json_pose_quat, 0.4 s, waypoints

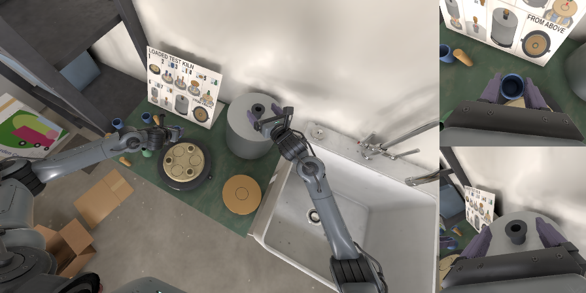R 656 5 285, 74 60 -32, 63 -78 0, 94. L 536 354 128, 64 6 -77, 9 -100 0, 48. Base. Head 20 66. Camera 216 20 860, 38 14 -91, 34 -94 0
{"right": {"position": [0.656, 0.005, 0.285], "rotation": [0.195, -0.767, -0.270, -0.549], "gripper": 0.094}, "left": {"position": [0.536, 0.354, 0.128], "rotation": [0.018, -0.939, -0.043, -0.341], "gripper": 0.048}, "base": [0.000, 0.000, 0.000], "head": [0.347, 1.151]}

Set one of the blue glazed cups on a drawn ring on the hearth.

{"right": {"position": [0.655, 0.005, 0.285]}, "left": {"position": [0.470, 0.260, 0.140], "rotation": [-0.003, -0.940, 0.012, -0.342], "gripper": 0.042}, "head": [0.346, 1.151]}
